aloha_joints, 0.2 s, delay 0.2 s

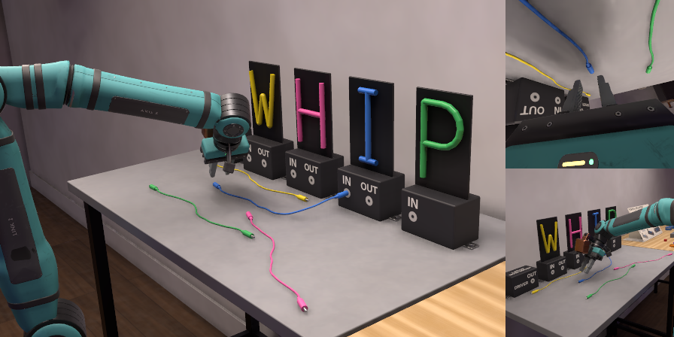R joints 2 -11 119 40 78 -104, 524 125 56, -2 63 -78, -100 -3 0, 29. Camera 108 -1462 579, 29 91 -30, 94 -32 -6
[0.032, -0.197, 2.072, 0.695, 1.370, -1.809, 0.26]

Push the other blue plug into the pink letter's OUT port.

[-0.014, -0.186, 2.134, 0.716, 1.286, -1.825, 0.26]
